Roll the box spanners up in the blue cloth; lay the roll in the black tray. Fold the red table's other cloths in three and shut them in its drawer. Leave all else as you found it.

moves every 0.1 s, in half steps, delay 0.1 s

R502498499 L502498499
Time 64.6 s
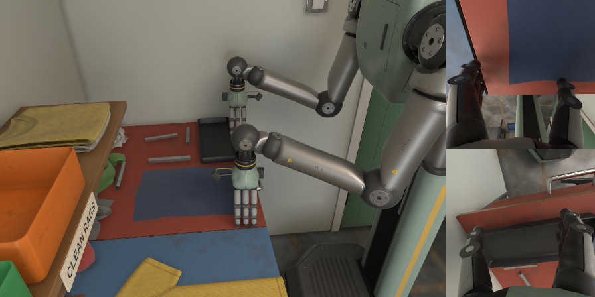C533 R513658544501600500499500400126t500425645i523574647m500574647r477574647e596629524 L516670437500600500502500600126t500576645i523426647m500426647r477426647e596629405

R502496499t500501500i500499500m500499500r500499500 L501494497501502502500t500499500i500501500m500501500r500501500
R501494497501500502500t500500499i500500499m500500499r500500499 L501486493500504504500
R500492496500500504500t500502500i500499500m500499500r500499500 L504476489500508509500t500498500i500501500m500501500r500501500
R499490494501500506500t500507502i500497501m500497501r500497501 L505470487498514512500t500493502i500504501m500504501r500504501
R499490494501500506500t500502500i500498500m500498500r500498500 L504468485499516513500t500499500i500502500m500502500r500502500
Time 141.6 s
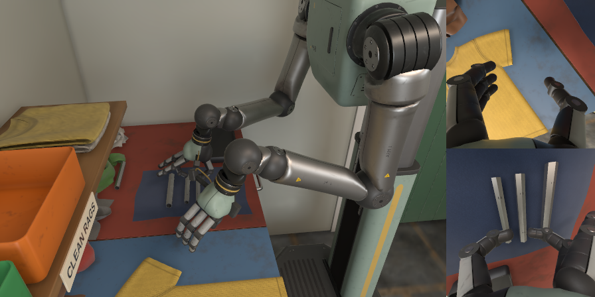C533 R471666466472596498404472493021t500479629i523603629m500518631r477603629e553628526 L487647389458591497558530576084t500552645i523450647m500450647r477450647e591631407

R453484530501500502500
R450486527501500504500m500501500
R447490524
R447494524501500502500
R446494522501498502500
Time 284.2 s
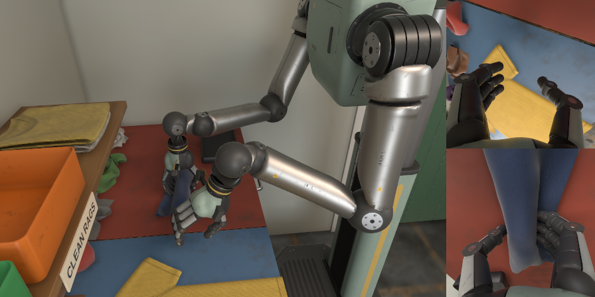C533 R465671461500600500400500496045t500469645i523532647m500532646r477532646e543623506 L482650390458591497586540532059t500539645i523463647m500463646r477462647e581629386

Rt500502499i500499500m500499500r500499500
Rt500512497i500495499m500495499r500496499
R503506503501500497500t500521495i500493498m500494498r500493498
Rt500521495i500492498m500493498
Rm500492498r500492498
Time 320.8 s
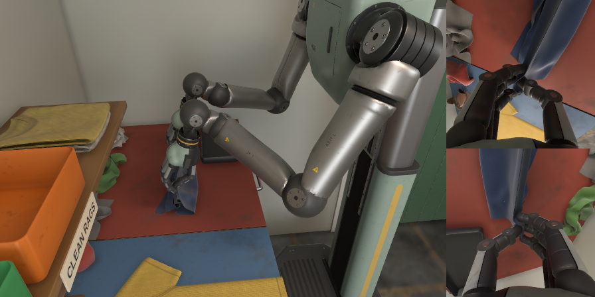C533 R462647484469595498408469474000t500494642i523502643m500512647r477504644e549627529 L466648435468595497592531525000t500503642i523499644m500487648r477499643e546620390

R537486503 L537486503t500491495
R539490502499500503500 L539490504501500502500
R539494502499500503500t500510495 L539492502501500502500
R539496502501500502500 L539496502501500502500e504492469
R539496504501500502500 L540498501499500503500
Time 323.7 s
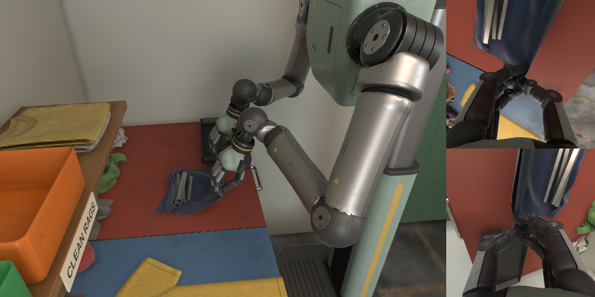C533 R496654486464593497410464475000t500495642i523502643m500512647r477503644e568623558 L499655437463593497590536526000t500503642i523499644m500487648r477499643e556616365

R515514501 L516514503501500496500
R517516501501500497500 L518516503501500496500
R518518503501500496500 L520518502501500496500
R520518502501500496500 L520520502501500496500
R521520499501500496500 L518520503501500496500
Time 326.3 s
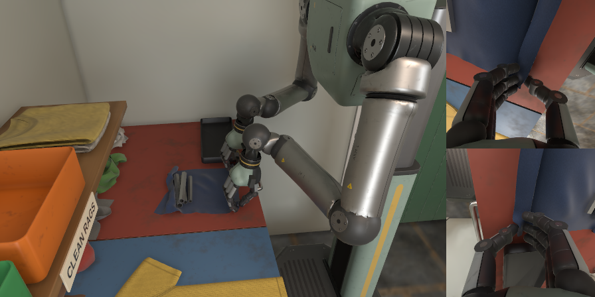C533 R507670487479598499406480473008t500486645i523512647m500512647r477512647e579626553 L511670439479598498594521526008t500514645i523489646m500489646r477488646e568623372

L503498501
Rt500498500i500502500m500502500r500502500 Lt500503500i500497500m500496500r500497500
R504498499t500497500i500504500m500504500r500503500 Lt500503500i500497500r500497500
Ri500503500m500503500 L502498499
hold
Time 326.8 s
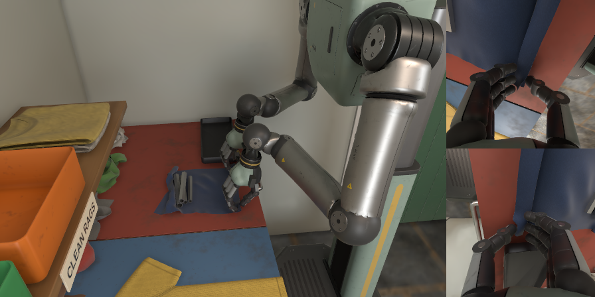C533 R508669487479598499406480473015t500483645i523516646m500516647r477515647e579625553 L511670439479598498594521526016t500517645i523484646m500484646r477484646e568623372

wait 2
Rt500497500i500503500m500503500r500503500 Lt500504500i500497500m500497500r500497500
Rt500496500 L504498499
Ri500503500m500503500r500503500 Lt500503500i500497500
R502498499 L503498501
hold
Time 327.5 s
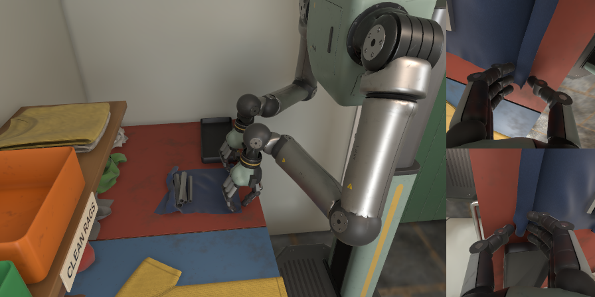C533 R508669487479598499406480473023t500479645i523519646m500519647r477519647e579625553 L511669439479598498594521526023t500521645i523481647m500481646r477481647e568622372

hold
L502498499
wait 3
R503486501t500499500i500501500m500501500r500501500e492500503 L502488499t500501500i500499500m500499500r500499500
R503472501e487498504 L500476500t500502500i500498500m500498500r500498500
R496466499t500497500i500503500m500503500r500503500e483500499 L496468499t500503500i500497500m500497500r500497500
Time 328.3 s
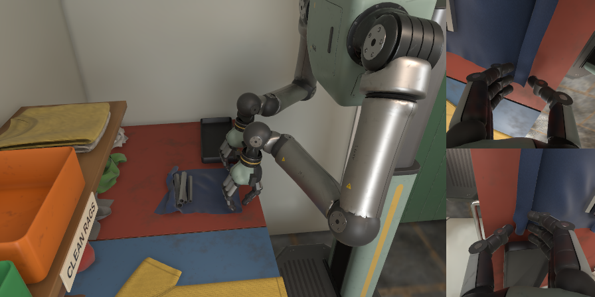C533 R508666487479598499406479473025t500478645i523520647m500520647r477520647e578625554 L511667439479598498594521526025t500522645i523479647m500480646r477480647e566621370

R489466497t500499500i500501500m500501500r500501500e482502491 L489466499t500502500i500499500m500498500r500498500
R476468497498500501500t500498500i500503500m500502500r500502500e480506484 L480470496t500502500i500498500m500498500r500498500
R463474497499500503500i500501500e476508478 L468472494501500502500
R453480497499502504500t500498500i500502500m500502500r500502500 L460478492501500504500m500498500
R448482494499502504500t500499500m500501500r500501500 L453482490t500501500i500499500r500499500
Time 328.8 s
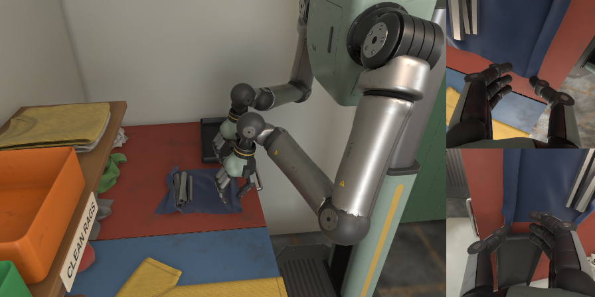C533 R501659487478597499406478474029t500476645i523523647m500523647r477523647e573626551 L505660438478598498594522526030t500525645i523477647m500477646r477477647e561620370

R446484495499502504500t500499500m500501500r500501500 L450484489499500504500t500501500i500499500r500499500
R446486495 L450486489t500501500i500499500r500499500
R444486495499502504500t500499500i500501500m500501500r500501500 L451484491499502504500t500501500i500499500r500499500
R446486497 L451484491499502504500t500501500i500499500m500499500r500499500
R444488497499500503500t500499500i500501500m500501500r500501500 L451486491t500501500e480500521
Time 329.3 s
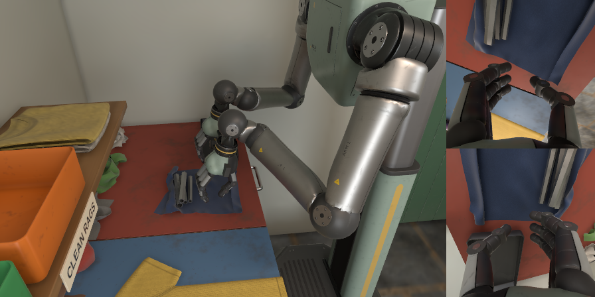C533 R484655485474597498406475475032t500474645i523524647m500524647r477524647e563628541 L490656435475597498594525525032t500526645i523476647m500476646r477476647e558621377

R444492497r500501500 L451490491499500503500t500501500i500499500r500499500e479500526
R444498497499502498500 L449496492500502500500e480504536
R443502500500504494500 L448500494500502494500t500501500i500499500m500499500r500499500e478506547
R444506502499504492500t500499500i500501500m500501500r500501500 L448502496499502490500e473504553
R446506501499502490500 L449506498501504489500e471500552
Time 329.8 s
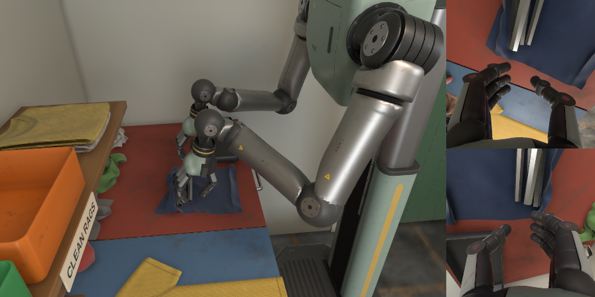C533 R468655485478598498405479477033t500474646i523525647m500525647r477525647e554628529 L475655433478598498595521524034t500527645i523475647m500475646r477475647e551622387

R449506500501502489500 L453506499501504491500e470496550
R456506500501502491500 L460506499499502492500t500501500
R463504502501502496500 L468504498499502492500
R471502501499502498500 L475502500
R484500501 L487500500
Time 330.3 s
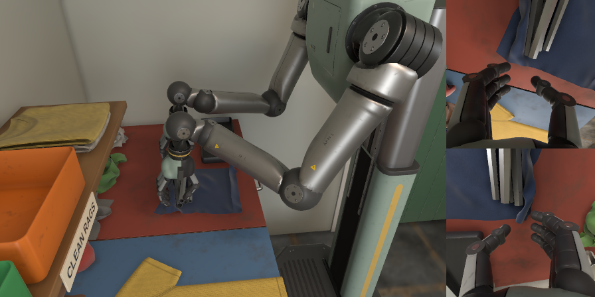C533 R457657485486599498403486479034t500473646i523526647m500525647r477526647e545625521 L465657432486599499597514522035t500527645i523474647m500474646r477475647e545621396

R498498501500500500500 L497500499500500500500
hold
R502498499
R502500499 L504498501
R515498499 L513498502
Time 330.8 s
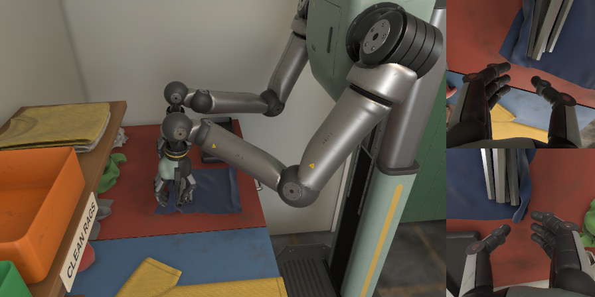C533 R456658485486599498403486479034t500473646i523526647m500525647r477526647e543625520 L464658432486599499597513521036t500528645i523474647m500474646r477475647e544621398

R529498499i500499500m500499500r500499500 L525498504499498503500t500499500i500501500m500501500r500501500
R540498499499498503500 L536498507
R548498499t500501500i500498500 L543498509499498503500t500498500i500502500r500502500
R554498499499498503500i500499500r500499500 L546498510497496503500t500497499m500501500
R556498498499496503500t500502500i500498500m500498500r500498500 L548500511t500493498i500503499m500503499r500503499
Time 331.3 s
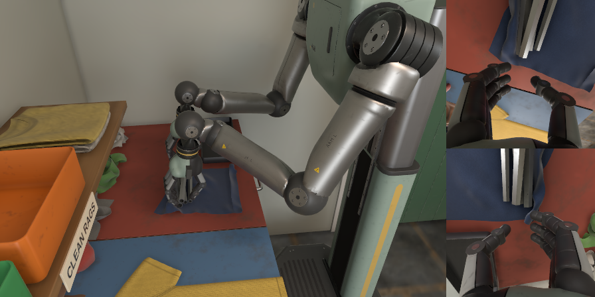C533 R465657485485599497404484478034t500473646i523524647m500525647r477525647e549627523 L472658434484599498596516523034t500527645i523476647m500475646r477476647e548622393

R558502498 L552504510496498501500t500499500i500501500m500499500r500501500
R558506498498498501500i500499500 L552508510497498503500t500496499i500502499m500502500r500502499
R557512500 L551512508t500502501i500500501m500501501r500500501
R554518499 L548518505
R550526498 L544524504i500499500r500499500
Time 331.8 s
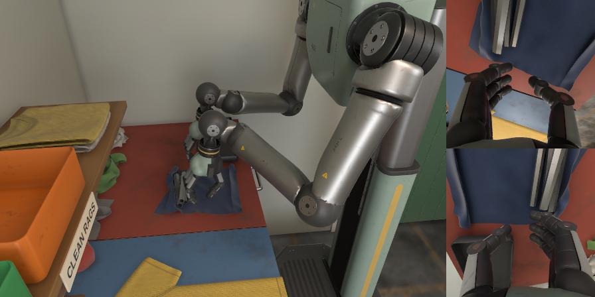C533 R480659484483599496404483476030t500475645i523523647m500523647r477523647e561630530 L485660437482598495595518524029t500523644i523477647m500477647r477477647e552622384

R546530498 L541528503t500501500
R540530499 L535530503e522506495
R534530499 L528530501
R523528499 L519526500
R515526499 L513522500
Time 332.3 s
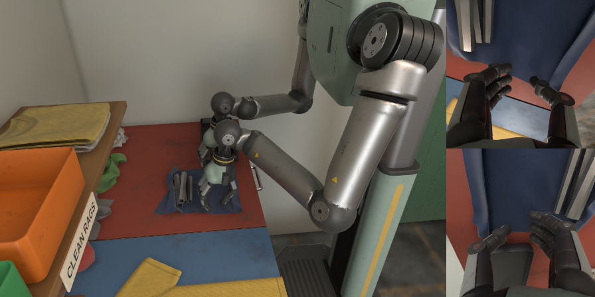C533 R491668484483599496404483476030t500475645i523523647m500523647r477523647e572630535 L494668437483598495595518524030t500525645i523477646m500477647r477477646e559624382

R506514500 L506512500
L504504501
hold
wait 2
R502500499 L500500500
L500502500
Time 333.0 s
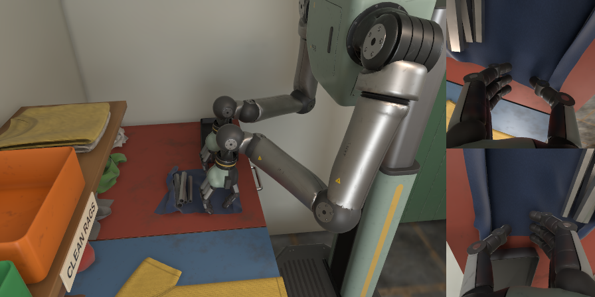C533 R492670484484599496404483476030t500475645i523523647m500523647r477523647e574630535 L495670437483598495595518524030t500525645i523477646m500477647r477477646e562625383

R503502501
Rt500500499 L502502499
L500504500
R500502500
Lt500501501
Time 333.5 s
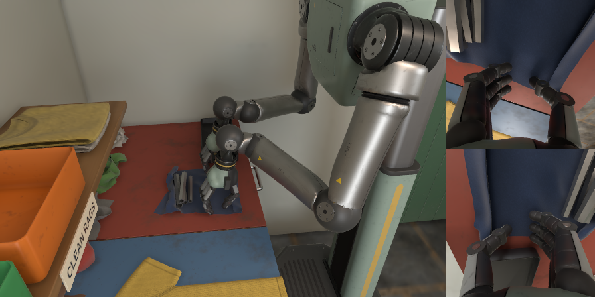C533 R492671484484599496404483476029t500476644i523523647m500523647r477523647e574630535 L495671437483598496595518524029t500524644i523477646m500477647r477477646e563625384

R502500499 L504502499
R508500499 L508502499
R513502500 L513502500t500502501
R517502501t500499501 L519502500
R522502501 L521504499t500504502
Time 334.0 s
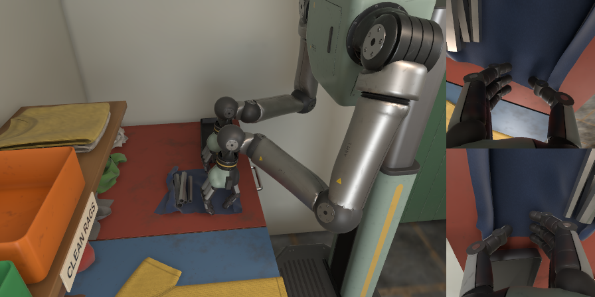C533 R493671484484599496404483476028t500477644i523523647m500523647r477523647e575630536 L496671437483598496595518524027t500522644i523477646m500477647r477477646e563625383

R523502501t500497502 L523504499t500505502
R523502501t500496502 L525504500
R523504501t500495502 L525506500t500507502
R525504500t500494502 L525506500
R526504502t500493502 L527506499t500509502
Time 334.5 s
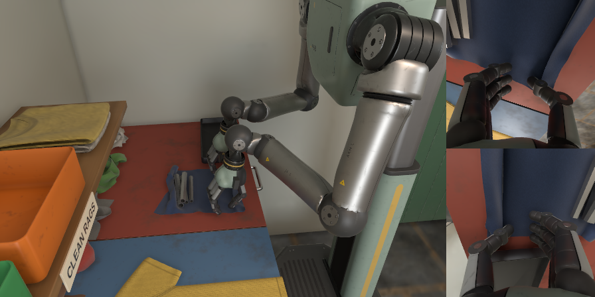C533 R498671484483598496404483476026t500479644i523523647m500523647r477523647e578629539 L501671438482598496595518524026t500521644i523477646m500477647r477477646e564624379

R526506502t500492502 L527506499t500510502
R526506502t500491502 L527506499t500511502
R528506501t500490502 L529506499
R528506501t500489503 L529508499t500512503
R527506499t500488503 L528508501
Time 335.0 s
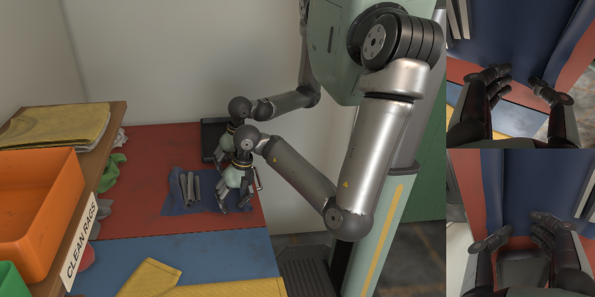C533 R504671484483598496404483476026t500479644i523523647m500523647r477523647e581628543 L507671438482598496595518524027t500522644i523477646m500477647r477477646e566623376

R526506502t500488503 L528508501t500513503
R528506501t500487503 L529508499
R528506501 L529508499t500514503
R528506501t500486503 L529508499t500515503
R526506502 L529508499
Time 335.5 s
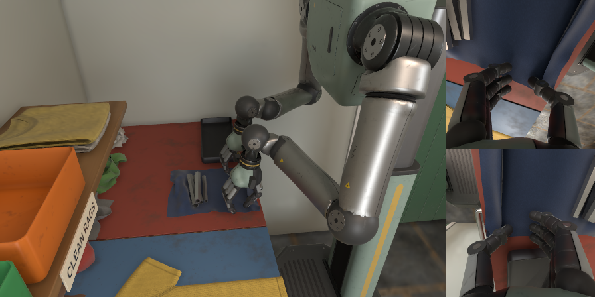C533 R510671484483598496404483476028t500477644i523523647m500523647r477523647e583627549 L513671438482598496595518524027t500522644i523477646m500477647r477477646e567622371

R526506502t500486503 L529508499t500515503
R526508502 L527508499
R523508501 L523508499t500515503
R520506502 L521506499t500515504
R515506501 L516506499t500515504
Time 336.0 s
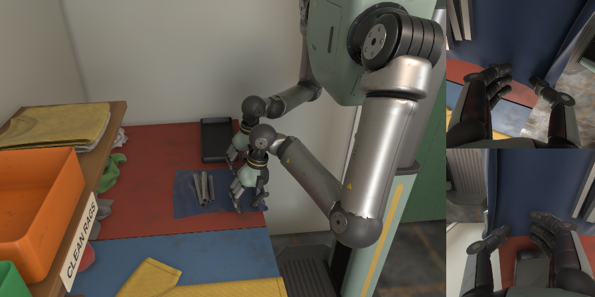C533 R514671484483598496404483476029t500476645i523523647m500523647r477523647e584626552 L518671438483598496595518524029t500524644i523477646m500477647r477477646e567621369

R511506501
Rt500488502
hold
hold
Rt500489502 Lt500512502
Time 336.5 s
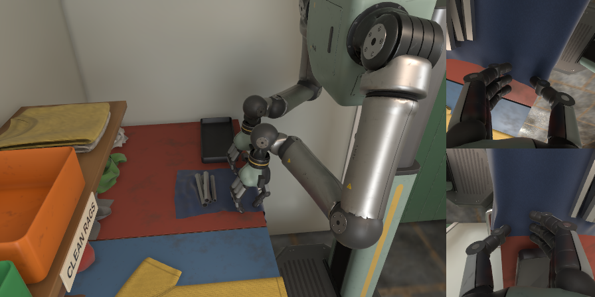C533 R515670485483599496404483476031t500474645i523523647m500523647r477523647e584625553 L518670438483598496595518524030t500525645i523477646m500477647r477477646e567621368

Rt500490502
Rt500491502
Lt500511502
Rt500492502
Lt500511502
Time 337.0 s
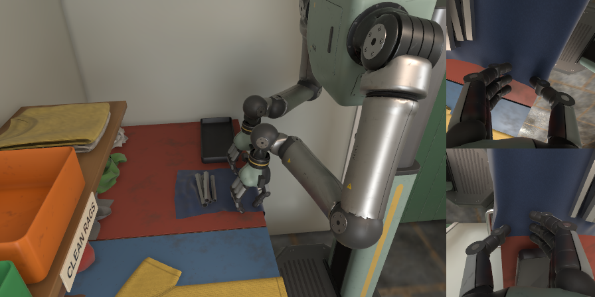C533 R515670485483599496404483476031t500474645i523523647m500523647r477523647e584625553 L519670438483598496595518524030t500525645i523477646m500477647r477477646e567621368

Rt500493501 Lt500510502
hold
Rt500493501
Lt500510502
Rt500494502
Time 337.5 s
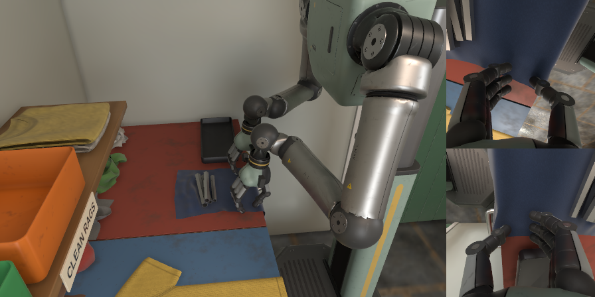C533 R516671485483599496404483476030t500475645i523523647m500523647r477523647e584625553 L519670438483598496595518524030t500525645i523477646m500477647r477477646e567621368

R504502501 L508506497
R503492501 L506494498t500509502
R498478501501498502500 L501482496
R488468502t500498501 L490470495
R477466501t500504499 L480466496t500497499m500501500
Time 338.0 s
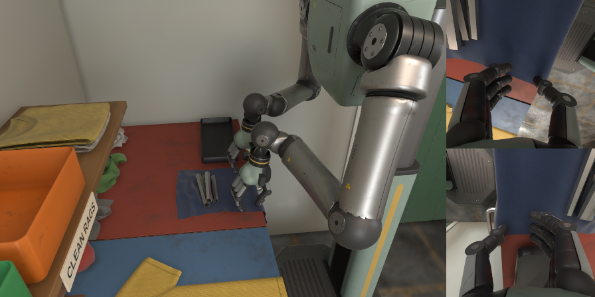C533 R515668485483598496405482476035t500470646i523523647m500523647r477523647e583625554 L519668438483598496595518524037t500532647i523477646m500477647r477477646e566620367

R465470501501500502500t500505499 L467470496501498502500t500490497i500502500m500503499r500502500
R456474500m500501500r500501500 L456476496t500493498i500500501m500499499r500500501
R448480501503500503500 L449480492501500502500t500494498i500502500m500501499r500502500
R443484500 L445482493503502503500t500495499i500502500m500501500r500502500
R444484502503500503500t500501499 L445484493t500497499i500502499m500501500r500501499e485506524
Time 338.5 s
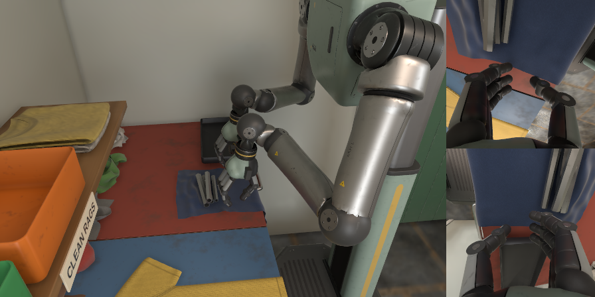C533 R503661485481598497405481475032t500474646i523523647m500523647r477524647e576627548 L507661436482598496595519525029t500525644i523478647m500478646r477478647e561620369

R443486500t500500499i500501500 L443486494501500502500t500500501i500499500m500499501r500499500
R441494501 L443492494t500502501i500498500m500497501r500498500
R442500498501500497500 L446498495502500499500t500503501i500497500r500497500
R442506498503502495500 L446504497501502496500r500498500
R442512498501502491500i500501500m500501500r500501500 L444512497501502491500
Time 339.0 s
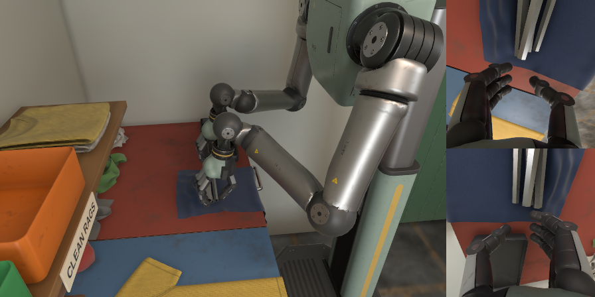C533 R487659485482598499405482475032t500474645i523524647m500524647r477524647e566629538 L491659434482598498595518525030t500525645i523477646m500477647r477477646e557622378

R442516498501502489500 L442518498501502489500m500499500
R444518497501504489500 L447520499501502489500t500501500i500499500r500499500
R447518499501504491500 L451516499499504490500m500499500
R453516499500502494500t500499500 L456514500499504492500
R461512498500502494500 L464512499500502494500
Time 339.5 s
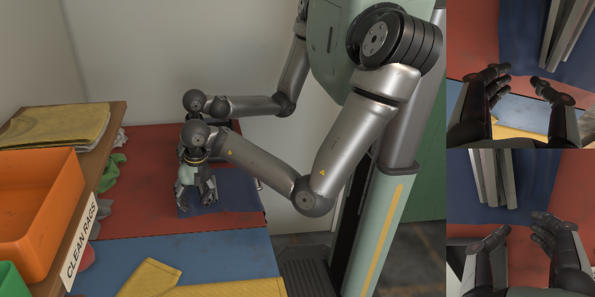C533 R471664484492600500403492477033t500474645i523525647m500525647r477525647e554628525 L476664434492600499597508522033t500526645i523475646m500476647r477475646e552623393

R472508499 L475510500501500496500
R487504500 L487504500
R498500501500500500500 L497500499
hold
hold
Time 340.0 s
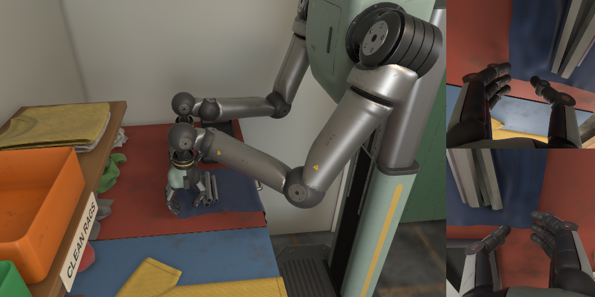C533 R466666484495600500403495478033t500473645i523525647m500525647r477525647e549627520 L472666434495600499598505522033t500526645i523475646m500476647r477475646e548623400

R502504499 L501502502
R501508502499500498500 L501508504499500498500
R499510503 L501510504
R498512501501500496500 L499510503501500497500
R500512500 L501510504501502496500
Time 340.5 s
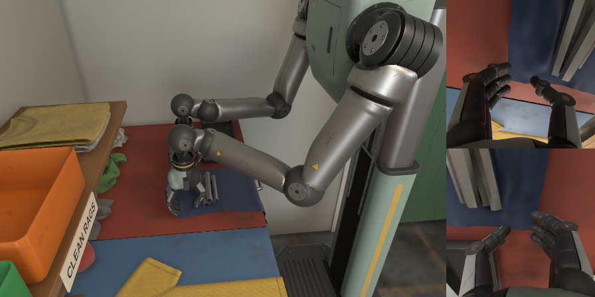C533 R466668484496600500403496478033t500473645i523525647m500525647r477525647e549627520 L471668434496600499598504522033t500526645i523475646m500476647r477475646e548623401

R499512503501500496500 L501512504501502496500
R499512503 L499510504501500497500
R498508501499502498500 L501508504
hold
R502500499500500500500 L502500499500500500500
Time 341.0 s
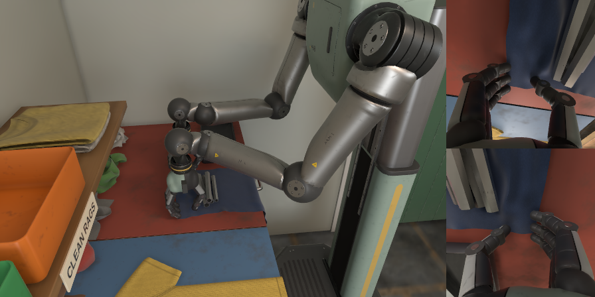C533 R465671485500600500402500479033t500473645i523525647m500525647r477525647e548626518 L471671435499600500598501521033t500526645i523475646m500476647r477475646e548623405

hold
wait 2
R503500501 L503502501
R503504501 L503504501
R503504501 L502506499
R503506501m500501500 L502506499m500499500
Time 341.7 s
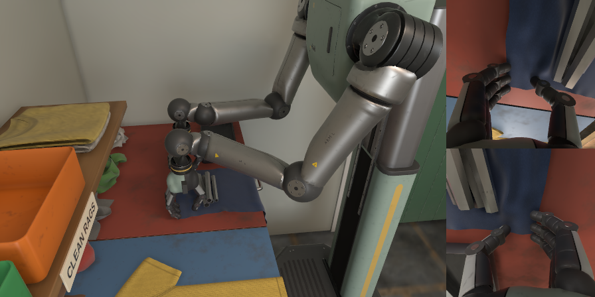C533 R465672485499600500402499479033t500473645i523525647m500524647r477525647e548626518 L471672435499600500598501521033t500526645i523475646m500476647r477475646e548623405

hold
L502506499
Rt500500501
R502504499m500501500r500501500 Lt500501500
Ri500501500
hold
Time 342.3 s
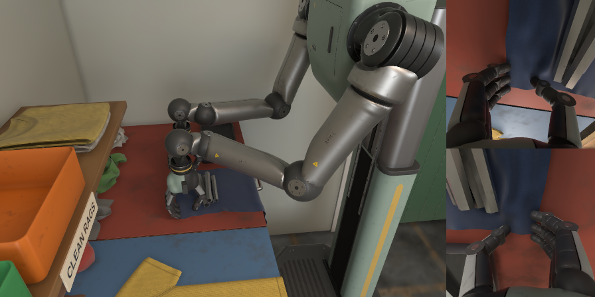C533 R465671484500600500402500479034t500474645i523525647m500525647r477525647e548626518 L471672435499600500598500521033t500526644i523475646m500476646r477475646e548623406

Lt500501501
Rt500502500i500499500m500498500r500498500 L504504499t500500501i500501500m500501500r500501500
Rt500504499 Lt500498500
R503504501t500509498i500495499m500495499r500495499 Lt500491498i500505499m500505499r500505499
Rt500514495i500493498m500493498r500493498 Lt500485495i500508498m500508498r500508498
R504504501t500514495i500492498m500492498r500492498 Lt500484495i500508498m500509498r500509498
Rt500512496i500493498m500493498r500493498 L504504501t500487496i500507499m500508499r500507499
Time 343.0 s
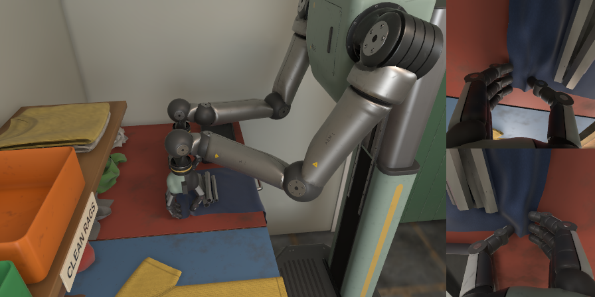C533 R465672485500600500402500479019t500483642i523520645m500520645r477520645e548626518 L471672435499600500598501521019t500517642i523481645m500481645r477481645e548623406

R504502501t500505499i500496500m500496500r500496500 L504504501t500494499
Rt500500502i500499501m500499501r500499501 Lt500500501i500502501m500502501r500502501
R503502501t500496502 L504504499t500503502r500500501
R502504499t500496503m500501501 L504506499t500504502
Rt500496502r500501501 Lt500504502i500499501m500499501r500499501
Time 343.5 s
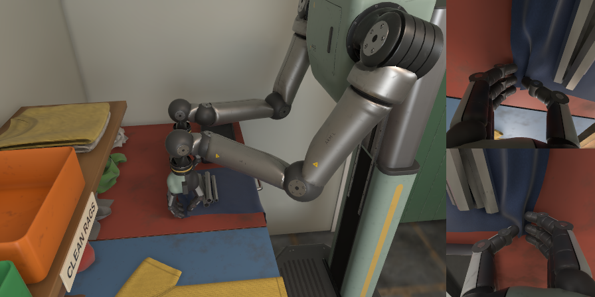C533 R465672485499600500402499479009t500488642i523516645m500515645r477515645e548626518 L471672435499600500598501521007t500511641i523486645m500487645r477486645e549623406

Rt500496502i500501501m500502501 Lt500504502
R503506501r500502501 Lt500504502m500498501r500498501
Rt500496502i500502501 Lt500504502i500498502m500497502
Rt500494502i500503501m500503501r500504501 Lt500505502i500496502m500495502r500496502
R503504501t500493502i500504501m500504501 L504506499t500507502i500495502m500494502r500495502
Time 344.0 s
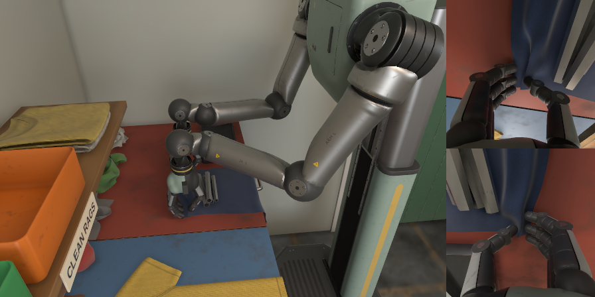C533 R465672485499600500402499479012t500486643i523516645m500515645r477515645e548626518 L471672435499600500598501521010t500515643i523486645m500487645r477486645e549623406

Rt500493502r500504501
Rt500492502i500504501m500504501r500504501 L504506499t500507501i500494501m500494501r500494501
Rt500496502i500501501m500501501r500501501 Lt500505502i500496502m500495502r500496502
Rt500500501
R504504501t500506499i500497500m500497500r500497500 Lt500499500i500500501m500499500r500499500
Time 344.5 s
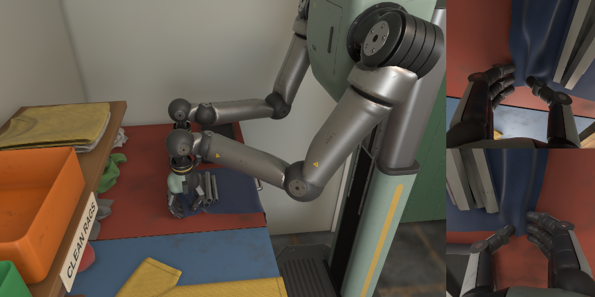C533 R465672485499600500402499479018t500482644i523518646m500518646r477518646e548626518 L471672435499600500598501521019t500519644i523483646m500483646r477483646e549623406

Rt500512496i500494498m500494498r500494498 L504506499t500494498i500503499m500503499r500503499
Rt500514495i500492498m500492498r500492498 Lt500489496i500505498m500506498r500505498
Rt500512495i500493498m500493498r500493498 Lt500485494i500508498m500508498r500508498
Rt500506497 Lm500507498
R504502501t500501500i500499500m500498500r500499500 Lt500491497i500505499m500505499r500505499
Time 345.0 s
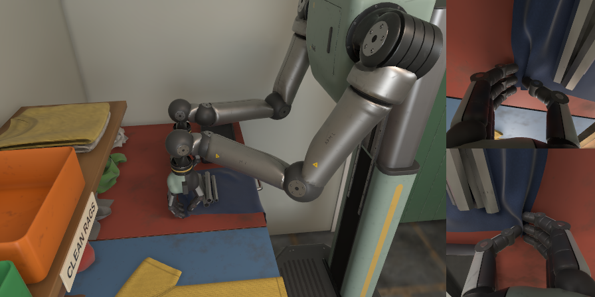C533 R466672485500600500402500479000t500494640i523511644m500512644r477510644e548627518 L471672435499600500598501521003t500509641i523489645m500488644r477488644e549623406

R504504499t500498502i500501501m500500501r500501501 L504504499t500497500i500502500m500502500r500502500
R502504499t500496503i500503502r500502502 Lt500502502i500500501m500500501r500500501
Rt500495503m500501502r500503502 L504504499t500504503i500498502r500498502
L504506499t500505503m500499502
hold
Rt500498501 Lt500504502
